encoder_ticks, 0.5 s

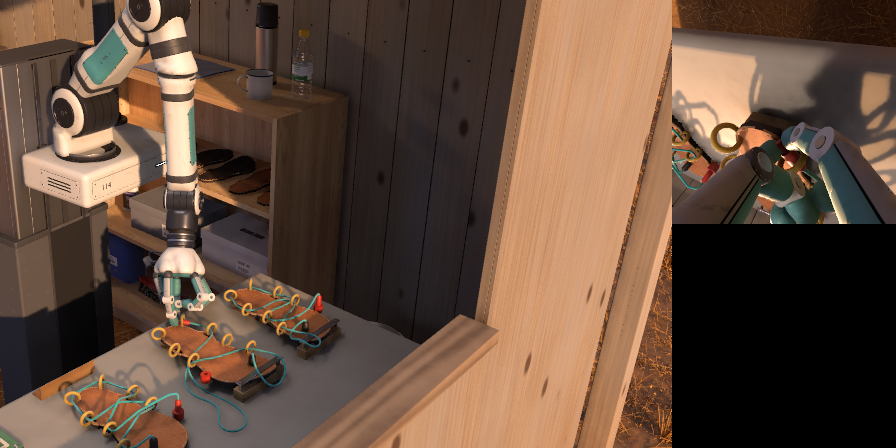R joints 3 35 142 -122 29 89, 428 -124 40, 28 -43 -86, 87 50 3, 37, tips 0 25 107, 9 -2 147, 16 22 108, -16 22 108, -10 -2 148. Torso joints 766. Base. Camera 1419 -1240 975, -44 79 -43, 85 51 7
2085,2451,3659,656,2381,3061,37,0,25,107,9,-2,147,16,22,108,-16,22,108,-10,-2,148,766,0,0,2048

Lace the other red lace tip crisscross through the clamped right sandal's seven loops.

2148,2414,3618,935,2247,2595,37,0,25,107,3,-1,144,16,21,108,-16,21,108,-2,-1,144,766,0,0,2048
